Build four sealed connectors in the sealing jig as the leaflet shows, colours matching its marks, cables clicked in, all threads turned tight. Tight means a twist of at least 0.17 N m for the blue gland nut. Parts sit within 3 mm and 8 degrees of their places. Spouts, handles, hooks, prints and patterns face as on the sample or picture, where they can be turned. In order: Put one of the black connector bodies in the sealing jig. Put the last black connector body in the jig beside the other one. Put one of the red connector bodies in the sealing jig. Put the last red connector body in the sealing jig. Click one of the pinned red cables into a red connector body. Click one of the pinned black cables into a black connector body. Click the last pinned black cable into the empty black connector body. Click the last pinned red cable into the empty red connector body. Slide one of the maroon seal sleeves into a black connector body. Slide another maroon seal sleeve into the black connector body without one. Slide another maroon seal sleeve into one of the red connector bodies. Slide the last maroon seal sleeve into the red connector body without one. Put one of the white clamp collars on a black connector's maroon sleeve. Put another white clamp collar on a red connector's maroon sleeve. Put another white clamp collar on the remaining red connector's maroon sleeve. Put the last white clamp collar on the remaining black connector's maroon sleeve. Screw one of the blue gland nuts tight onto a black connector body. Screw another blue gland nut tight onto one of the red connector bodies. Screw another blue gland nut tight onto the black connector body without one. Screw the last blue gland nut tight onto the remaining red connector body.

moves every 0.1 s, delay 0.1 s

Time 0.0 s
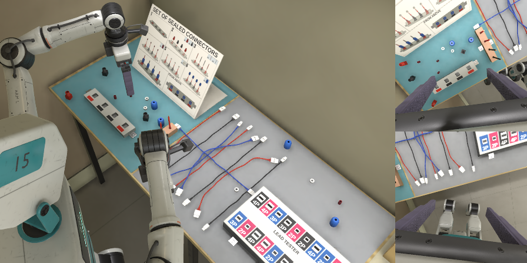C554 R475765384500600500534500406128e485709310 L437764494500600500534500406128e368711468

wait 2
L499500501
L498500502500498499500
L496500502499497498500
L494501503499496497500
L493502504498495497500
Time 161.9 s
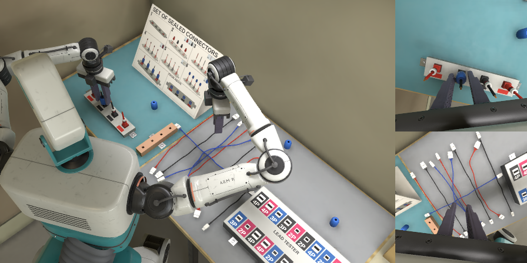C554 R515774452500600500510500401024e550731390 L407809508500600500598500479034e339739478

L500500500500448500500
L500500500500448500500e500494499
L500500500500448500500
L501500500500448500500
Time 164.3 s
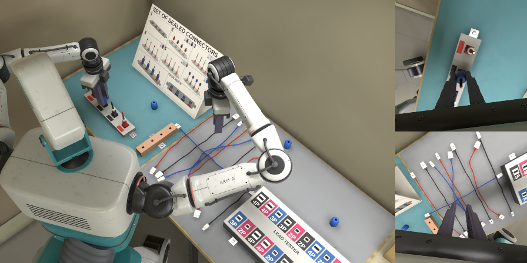C554 R515774452500600500510500401024e550731389 L408809507500600500553500585023e339736478

L500500501500552500500
L500500501500552500500e501503501
L500500501501552500500
L500500500501552500500
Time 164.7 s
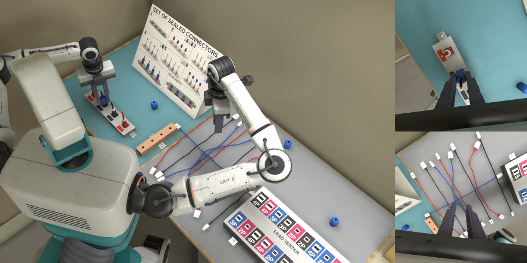C554 R515774452500600500510500401024e550731389 L407809507500600500599500513023e339738478

L500500500501552500500
L500500501500552500500e500501500
L500500501500552500500
L501500500501552500500
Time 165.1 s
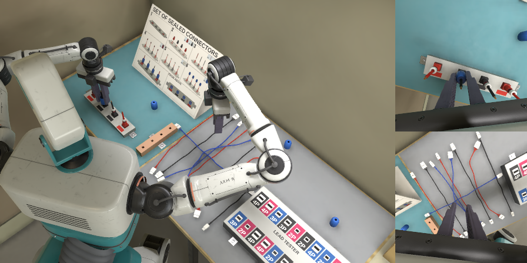C554 R515774452500600500510500401024e550731389 L407809508500600499584500447023e338740478

L501500500501552500500
L501500500500552500500e499502500
L501500501500552500500
L501500501500552500500
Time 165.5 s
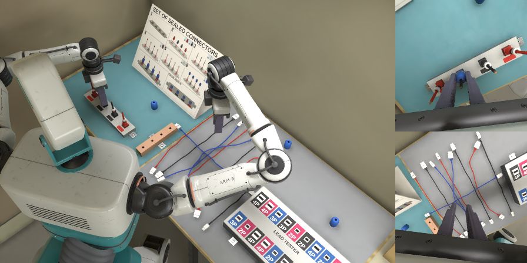C554 R515774452500600500510500401024e550731390 L407809508499600500512500401023e339741479

L501500500500552499500e499502500
L501500500500552499500
L500500500501552499500
L501500500500552500500e499503500
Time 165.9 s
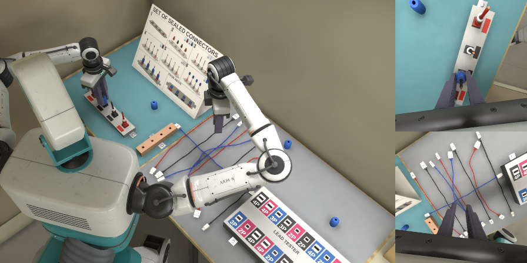C554 R515774452500600500510500401024e550731389 L407809508500600500446500416023e338743479

L501500500500552500500
L500500500500552500500e500500500
L500500500500552499500
L500500500500552500500
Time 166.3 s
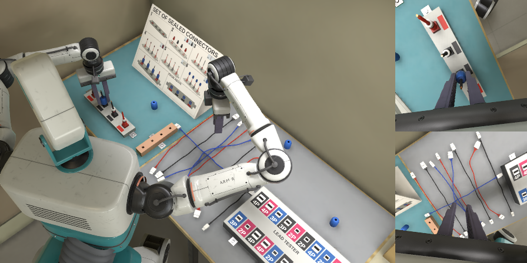C554 R515774452500600500510500401024e550731389 L407809508500600500401500489023e338743479

L500500500500552500500
L501500500500552500500e500500500
L500501500500552500500
L500500500500553500500
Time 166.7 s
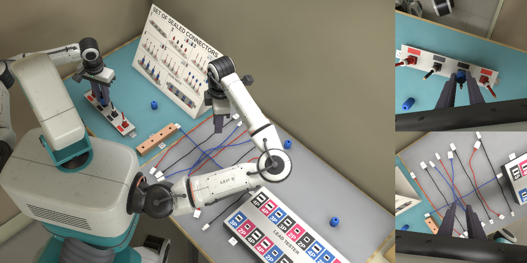C554 R515774452500600500510500401024e550731389 L407809508499600500416499555023e338744479

L500500500500549500500
L500500500500531500500
L500500500500512500500
hold
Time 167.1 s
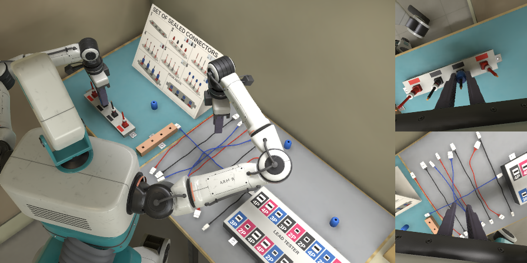C554 R515774452500600500510500401024e550731389 L408809508500600500449500586023e338746479

hold
L500500500500502500510
hold
hold
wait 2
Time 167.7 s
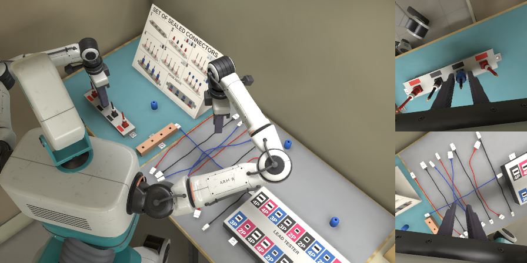C554 R515774452500600500510500401024e550731389 L408809508500600500450500587033e338746479

hold
L500500500500490500500e501496500
L500500500500472500500
L500500500500459500500
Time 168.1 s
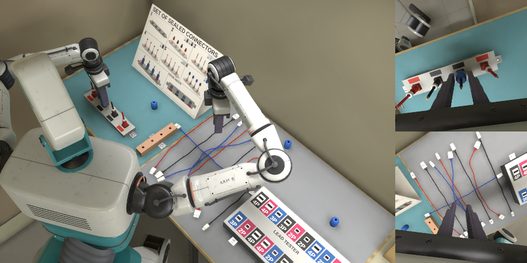C554 R515774452500600500510500401024e550731389 L408809508500600500429500570033e338745479

L500501500500455500500e501497500
L500500500500455500500
L500499500500456500500
L500500500500466500500
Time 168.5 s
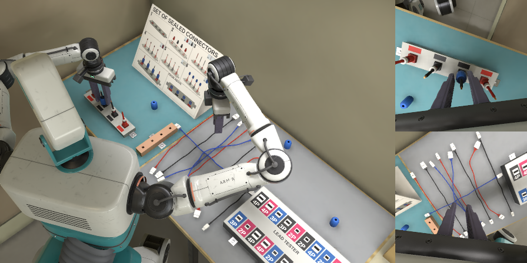C554 R515774452500600500510500401024e550731389 L408809508499600500402499518033e338744479

L500501500500483500500
L500500500
hold
hold
L500500500500500500483
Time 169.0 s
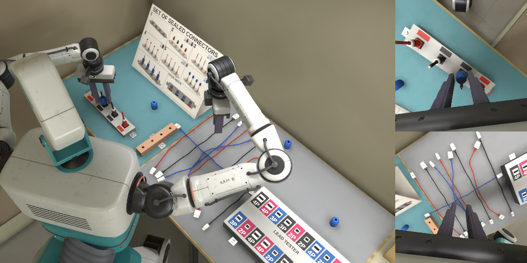C554 R515774452500600500510500401024e550731389 L408809508499600500400499503033e338744479

hold
hold
hold
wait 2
L500500500500511500492
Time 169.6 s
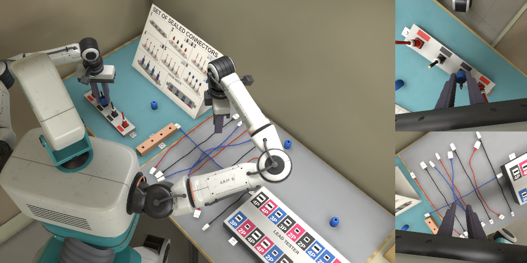C554 R515774452500600500510500401024e550731389 L408809508499600500400499503024e338744479

L500500500500530500500e500500500
L500500500500537500500
L500500500500531500500
L500500500500519500500
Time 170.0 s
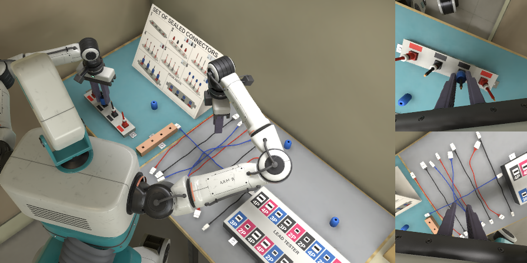C554 R515774452500600500510500401024e550731389 L408809508499600500408499540024e338745479

hold
L500500500500503500500
hold
hold
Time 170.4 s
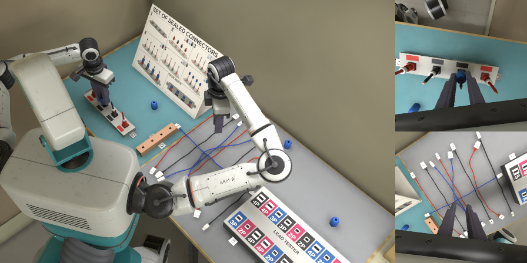C554 R515774452500600500510500401024e550731389 L408809508500600500413500550024e338745479

L500500500500500500518
hold
L500500500500501500500
hold
hold
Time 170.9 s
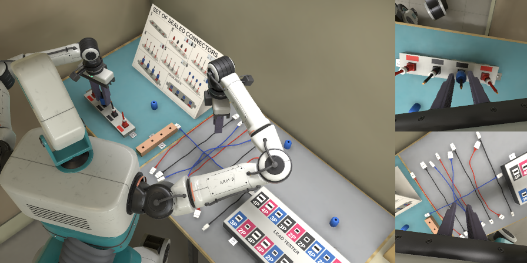C554 R515774452500600500510500401024e550731389 L408809508500600500414500551042e338745479

hold
L500492500500493500500
L500477500500480500500e502486499
L501464500500470500500e503479498
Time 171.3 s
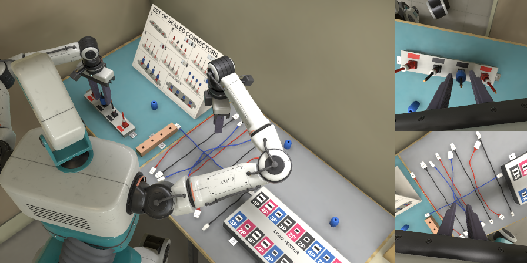C554 R515774452500600500510500401024e550731390 L407803508500600500405500532042e339742479

L501459500500465500500e503478497
L510468500500462500500e512481499
L526484499500458500500
L540499500500455500500
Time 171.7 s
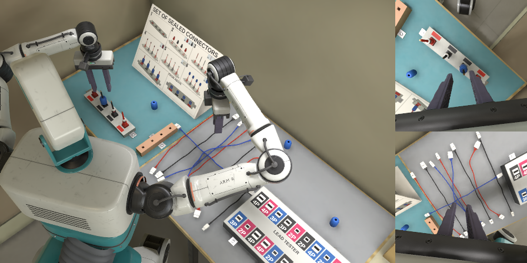C554 R515774452500600500510500401024e550731390 L413792508500600500402500481042e344735479

L548508500500454500500
L550514500500454500500e548501502
L551517500500454500500e550503499
L550519501501457499500e549507497
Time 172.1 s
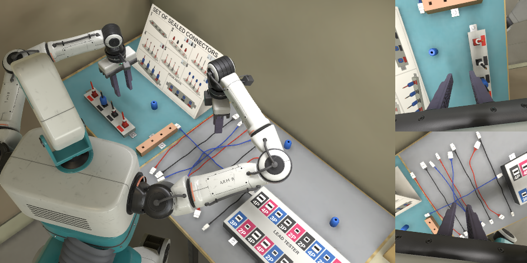C554 R515774452500600500510500401024e550731390 L435797508499600499437499422042e366735480

L549522500501460499500e550510494
L544521500501463500500e546509489
L534519500500466500500
L521514501500475499500
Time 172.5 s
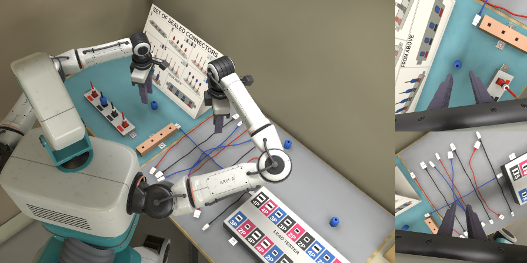C554 R516774452500600500510500401024e550731390 L455806508499600499494499400042e386740476

L509507501501489499500
hold
hold
hold
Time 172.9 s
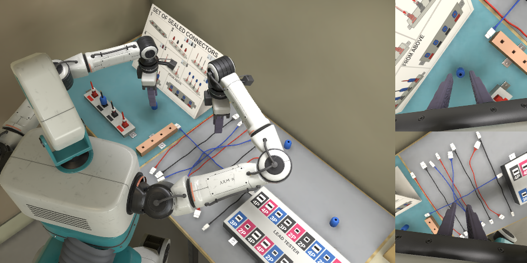C554 R515774452500600500510500401024e550731390 L456807508500600500499500400042e388741476

L499510502
L499520502
L499523501
L499520500
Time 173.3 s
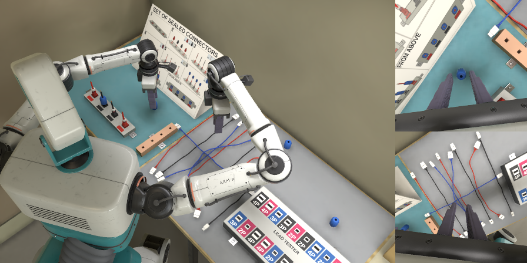C554 R515774452500600500510500401024e550731390 L455814509500600500499500400042e388744476

L500512500
L500504500
hold
hold
L500499500500500499475
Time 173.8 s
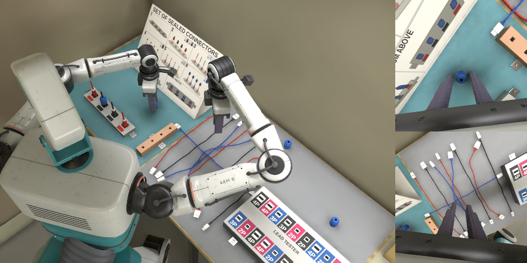C554 R515774452500600500510500401024e550731390 L455817509500600500499500400042e388746476

hold
hold
hold
hold
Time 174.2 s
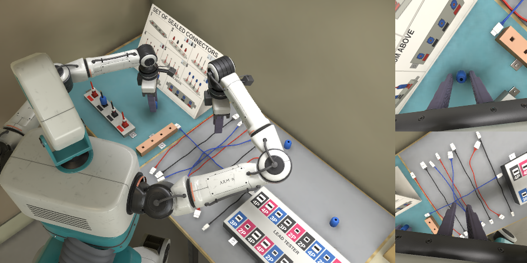C554 R515774452500600500510500401024e550731390 L455817509501600500499500400024e387746477

hold
L499497500500492500500
L498490501500479500492e499492500
L492485502500469500500e494487502
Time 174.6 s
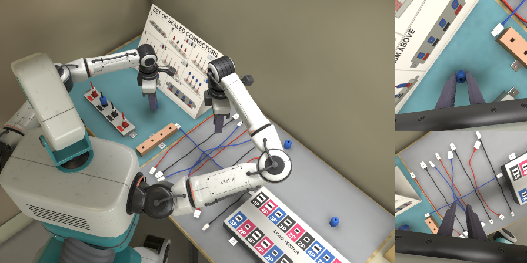C554 R515774452500600500510500401024e550731390 L455815509501600500514500401023e387744477

L484482503499465500500e485486504
L478482504499464500500
L475482505499462500500
L473483505499459500500
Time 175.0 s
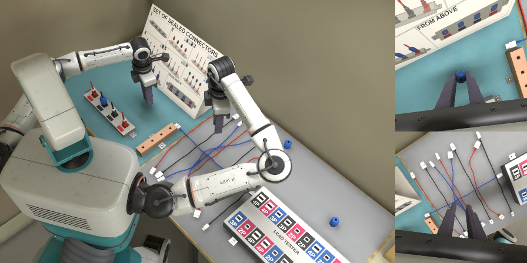C554 R515774452500600500510500401024e550731390 L448808511501600500558500418023e378739479

L472484505499456501500e476487503
L473485505499454501500e477486501
L473485506500452500500e475486500
L472486506500450500500e474487499
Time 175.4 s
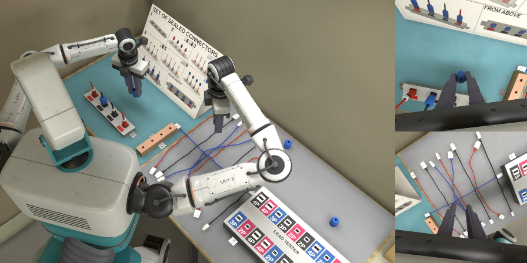C554 R515774452500600500510500401024e550731389 L436801513500600500596500473023e366733479

L471487505499449500500e476488499
L471487506499450500500e476490498
L471488506499450500500e477488496
L471489506499451500500
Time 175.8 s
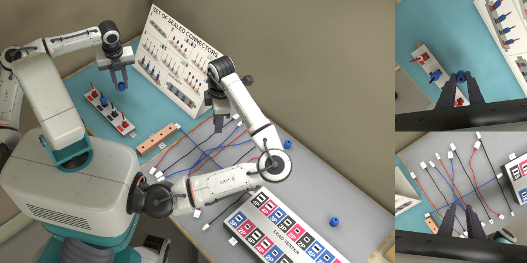C554 R515774452500600500510500401024e550731389 L423795515501600500588499547023e355728478

L471489506500453500500
L470490506500455501500
L469491506499458501500
L470493506499460500500e479492493
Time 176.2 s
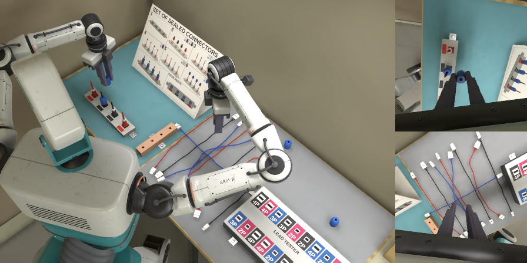C554 R515774452500600500510500401024e550731389 L410791517500600500536500593023e345725476

L472496505500462500500
L476498504500465501500
L482500504500467501500
L489500503500474500500
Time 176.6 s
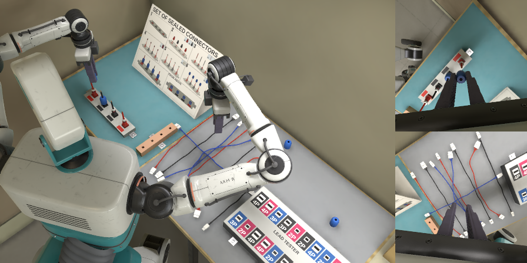C554 R515774452500600500510500401024e550731389 L398789519500600500481500598023e338723473

L495500501500488500500
hold
hold
L501510500500500500500
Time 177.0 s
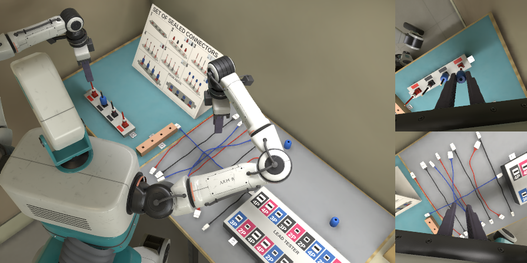C554 R515774452500600500510500401024e550731389 L396789520500600500465500594023e337722473

L501520500
L501523500e500505502
L500519500
L500515500
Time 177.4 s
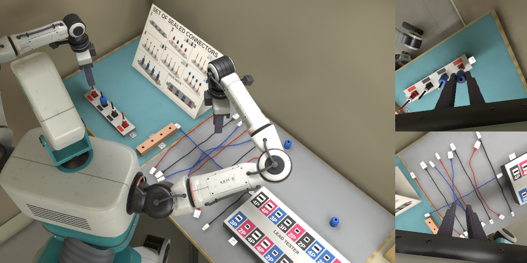C554 R515774452500600500510500401024e550731389 L396798520500600500464500593023e337725474

L500513500
L500516500
L500520500
L500518500
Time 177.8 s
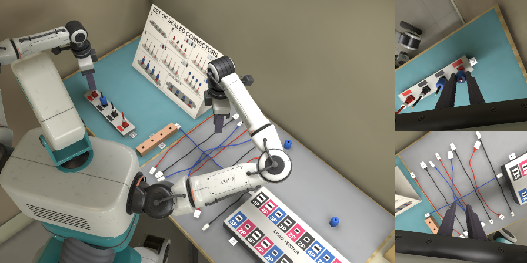C554 R515774452500600500510500401024e550731389 L396804520500600500465500594023e337728475

L500513500
L500507499
L500503500
hold
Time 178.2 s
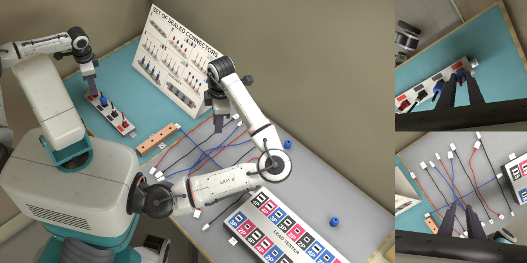C554 R515774451500600500510500401024e550731389 L396808520500600500464500593023e337730475

hold
L500503500500522500500
L500503500500543500500e499504501
L500503500500551500500
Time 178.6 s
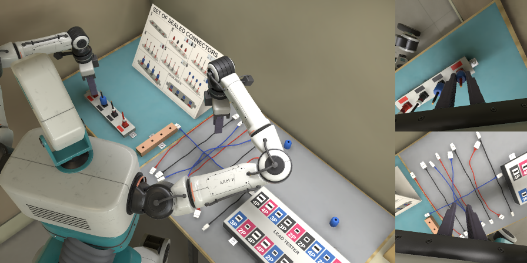C554 R515774451500600500510500401024e550731389 L396808520500600500486500599023e337730476

L500503500500552500500
L500503500500553500500e498506501
L500503501500553500500
L500503501500552500500
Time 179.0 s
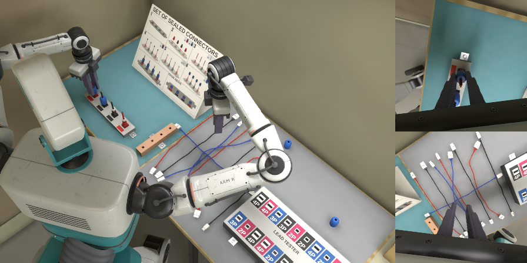C554 R515774451500600500510500401024e550731389 L396808519500600500567500574023e336733476

L501503501500552500500e499505501
L501503501500553500500
L501503501500553500500
L501503501500552499500e498504500
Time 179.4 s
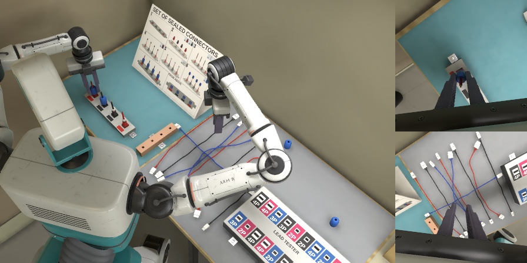C554 R515774451500600500510500401024e550730389 L396808519499600499600501504023e336735477

L501503501500552499500
L501503501501553499500
L502503501501553499500e498503500
L502503501500552499500
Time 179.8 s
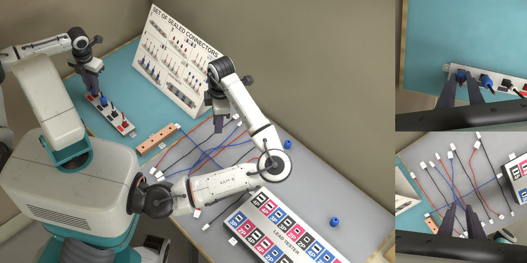C554 R515774451500600500510500401024e550731389 L396808519499600500580500440023e335736477

L502503501500552500500
L502503501500553499500
L502503501500553499500e498504500
L502503500500553499500
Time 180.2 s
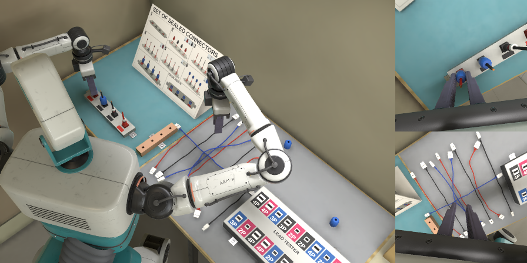C554 R515774451500600500510500401024e550731390 L396808520499600500514500401023e335738477

L502503500500553499500
L502503500500552499500e498504500
L502503500500552499500
L502503500500553499500
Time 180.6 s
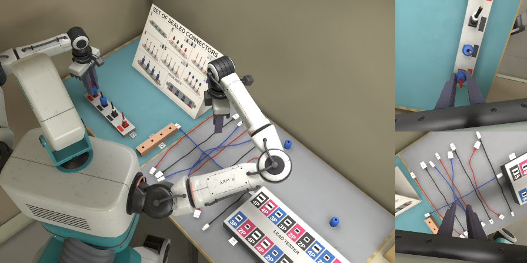C554 R515774452500600500510500401024e550731389 L396808520499600500440500420023e335740477

L502503499500553500500e499503500
L502503499500553500500
L502503499499553500500
L501503499499552499500e500504501
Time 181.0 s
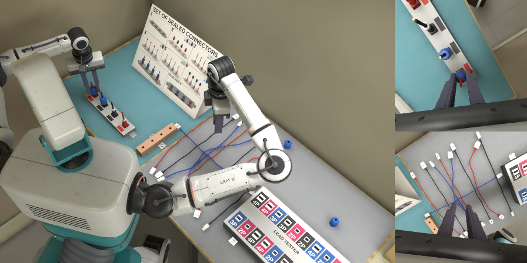C554 R515774452500600500510500401024e550731389 L396808520499600501401499486023e335741477

L501503499499552499500
L501503499500553500500
L501503499500549500500e500500500
L501503499499531500500
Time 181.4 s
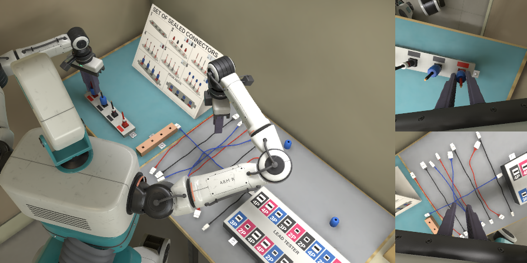C554 R515774452500600500510500401024e550731389 L396808520499600501420499560023e334742477

hold
hold
L500503499500501499500
hold
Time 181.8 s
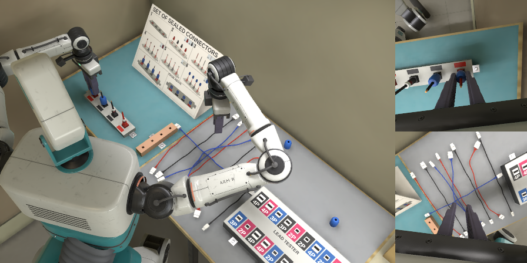C554 R515774452500600500510500401024e550731389 L396808520500600500432500573023e334742477

hold
L500500500500500500500
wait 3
L500501500500500500510
hold
hold
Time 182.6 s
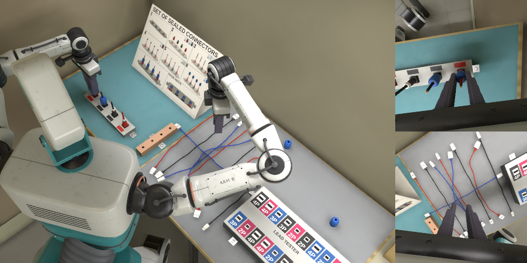C554 R515774452500600500510500401024e550731389 L396808520500600501432500573023e334742477

hold
L500500500500499500500
L500500500499482500500
L501501500499461500500
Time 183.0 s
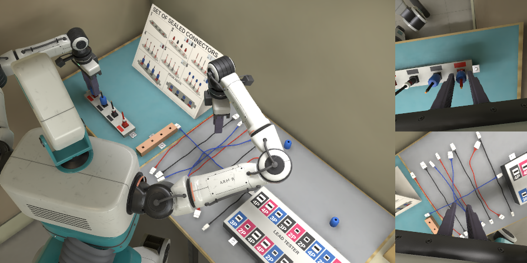C554 R515774452500600500510500401024e550731390 L396809520500600500424500565033e334742477

L501502500500451500500e501497500
L500501500500449500500
L500500500500449500500
L500500500500448500500e501498500
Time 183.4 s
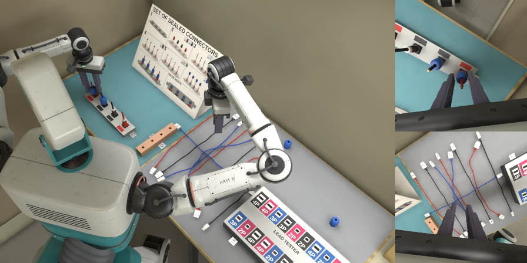C554 R515774452500600500510500401024e550730389 L396809520500600500400500495033e334741477

L500500500500448500500
L500499500500448500500e500495499
L500500500500448500500
L501500500500449500500
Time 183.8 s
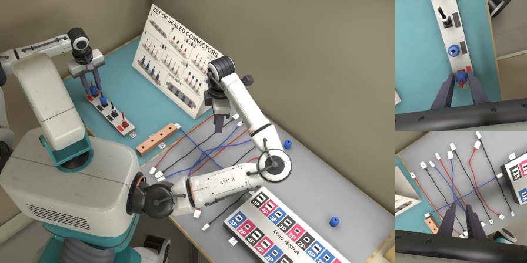C554 R515774452500600500510500401024e550731390 L396809520500600500441500419033e335740477

L500500500500449500500e501497500
L500500500500448500500
L500500500500448500500e500496499
L500500500500448500500
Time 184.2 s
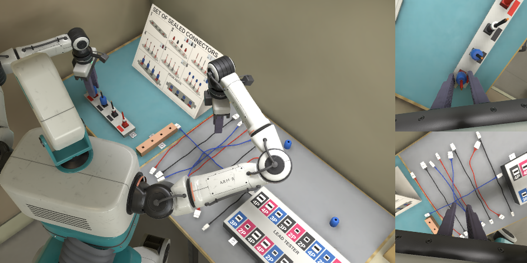C554 R515774452500600500510500401024e550731389 L396809520500600500505500400033e335738477

L500500500500449500500e501494499
L500501500500449500500
L500500500500448500500
L499500500500448499500e499496499
